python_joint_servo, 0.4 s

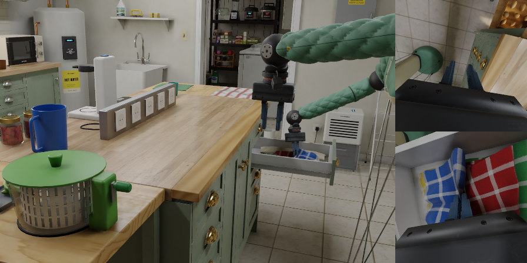R joints 4 57 -34 90 78 -70 -85, 516 -482 673, -18 36 -91, 98 11 -15, 5. L joints 74 95 -86 124 85 -80 -60, 509 574 1110, 0 0 -100, 100 0 0, 28. Torso joints 856. Base. Camera 348 1647 1400, 32 -90 -28, -94 -34 2
right.servo_j([0.065, 0.989, -0.599, 1.575, 1.364, -1.218, -1.478])
right.gripper.move(0.005)
left.servo_j([1.297, 1.663, -1.494, 2.171, 1.479, -1.393, -1.050])
left.gripper.move(0.028)
torso.move(0.856)
base.move(0.000, 0.000, 0.000)

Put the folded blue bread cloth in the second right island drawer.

right.servo_j([0.067, 1.003, -0.592, 1.595, 1.371, -1.226, -1.467])
right.gripper.move(0.006)
